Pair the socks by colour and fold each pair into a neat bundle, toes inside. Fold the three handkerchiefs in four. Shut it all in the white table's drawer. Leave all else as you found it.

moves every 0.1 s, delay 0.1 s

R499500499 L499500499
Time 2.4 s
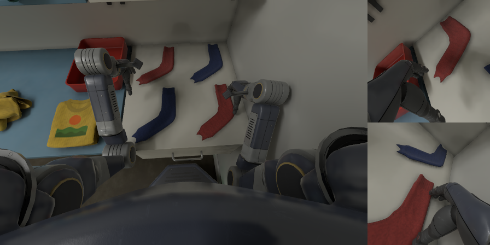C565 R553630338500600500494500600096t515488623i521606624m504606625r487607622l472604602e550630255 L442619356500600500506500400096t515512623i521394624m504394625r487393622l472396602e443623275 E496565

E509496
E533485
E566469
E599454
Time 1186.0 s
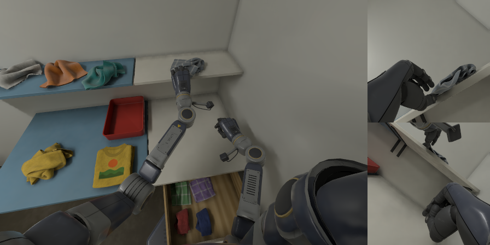C553 R540639355476576561472435570000t521544580i518545623m506543574r490541566l478538560e534629235 L498593396490538592504593462010t515467625i521441626m504442626r487442622l473435609e459618276 E490552

Lt500495500i500506500m500506500r500506499l500505500
Lt500495499i500506499m500506499r500506499l500506500
Lt499495500i500507499m500506499r500506500l500506500
L499500498t499495500i500506499m500505500l500506500
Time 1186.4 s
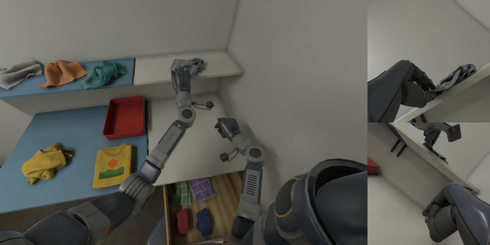C553 R540639355476576561472435570000t521544580i518545623m506543574r490541566l478538560e534629235 L498593396490538592504593462000t516462625i521447626m504449626r487449621l473441609e459618276 E490552

Lm500503500l500506500
L499501498t500493499l500506500
L499501497t502481493i499510496m500506497
L499501497t504466484i498519492m501510494
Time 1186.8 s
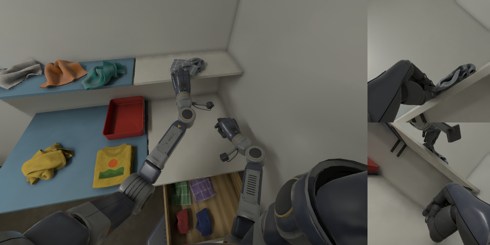C553 R540639355476576561472435570000t521544580i518545623m506543574r490541566l478538560e534629235 L498594396490538592504593462000t514462626i521449626m504451627r487453622l472449610e459618276 E490552

L499501497t506456474i497525487m502513492
L499502497l500501500
Li497525487
L499501498
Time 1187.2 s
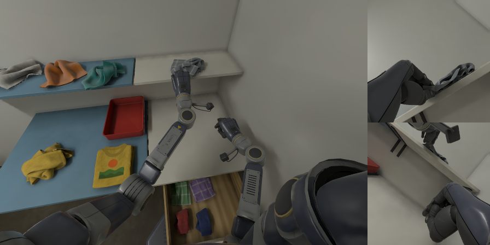C553 R540639355476576561472435570000t521544580i518545623m506543574r490541566l478538560e534629235 L498595396490538592504593462000t513458625i521449626m503453626r487453622l473451610e459619275 E490552

L499502498
hold
L499500497
hold
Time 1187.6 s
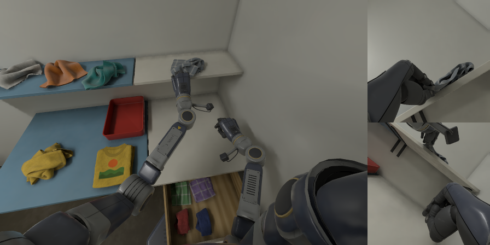C553 R540639355476576561472435570000t521544580i518545623m506543574r490541566l478538560e534629235 L498595396490538592504593462000t514458624i522449626m502453626r487453622l473451610e459619275 E490552

L499500498
hold
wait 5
L499494497
L499489495499500500500
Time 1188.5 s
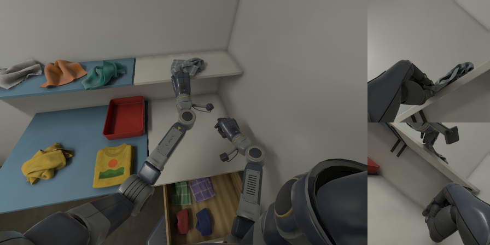C553 R540639355476576561472435570000t521544580i518545623m506543574r490541566l478538560e534629235 L498595395490538592504593462000t514458624i522449626m502453626r487453622l473451610e459619275 E490552

L499484492497501499500
L498481490496501499500
L497480489496501499500
L496481489495501499500
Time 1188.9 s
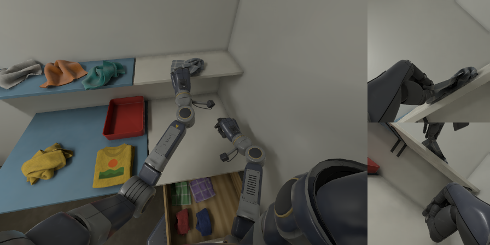C553 R540639355476576561472435570000t521544580i518545623m506543574r490541566l478538560e534629235 L498589393491541591504591459000t514458624i522449626m502453626r487453622l473451610e460619274 E490552

L496481488494501499500
L496482487494501498500
L496485488494501498500
L496489491496501499500
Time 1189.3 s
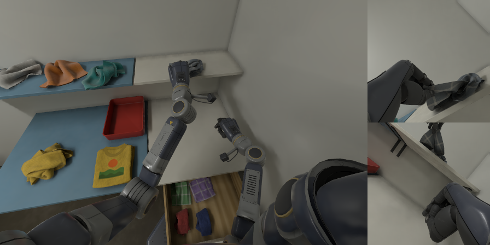C553 R540639355476576561472435570000t521544580i518545623m506543574r490541566l478538560e534629235 L497582389493548587505588452000t514458624i522449626m502453626r487453622l473451610e463619273 E490552

L497494494498500500500
hold
hold
hold
